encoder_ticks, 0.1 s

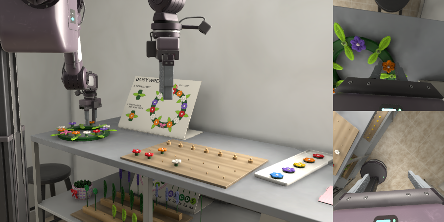R joints -31 120 23 122 -67 16 139, 393 -327 331, 0 0 -100, 0 -100 0, 110. L joints 2 12 85 73 14 -85 39, 93 661 42, -1 0 -100, 66 75 0, 34. Torso joints 850. Base. Camera 322 -1132 434, 9 98 -18, 100 -9 1
1698,3416,2309,3437,1291,2226,3633,110,2070,2182,3020,2882,2209,1080,2493,34,850,0,0,2048

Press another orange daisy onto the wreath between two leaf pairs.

1698,3415,2309,3437,1291,2226,3633,110,2072,2183,3023,2876,2208,1085,2492,28,850,0,0,2048
